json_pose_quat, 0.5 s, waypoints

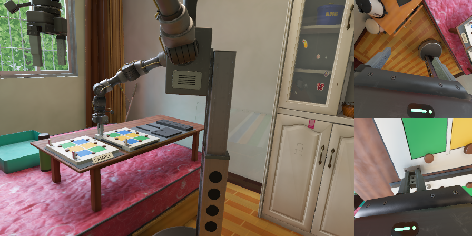R 596 -350 834, 0 0 -100, -81 59 0, 14. L 420 506 1311, 0 0 -100, 0 -100 0, 110. Base. Camera 45 1178 1337, 3 -97 -24, -100 -4 5
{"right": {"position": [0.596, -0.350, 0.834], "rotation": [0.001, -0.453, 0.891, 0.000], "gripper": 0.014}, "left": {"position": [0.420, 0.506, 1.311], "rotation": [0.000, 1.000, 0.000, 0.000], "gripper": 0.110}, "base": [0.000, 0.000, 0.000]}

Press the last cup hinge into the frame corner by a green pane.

{"right": {"position": [0.596, -0.351, 0.822], "rotation": [0.002, -0.454, 0.891, 0.000], "gripper": 0.000}}
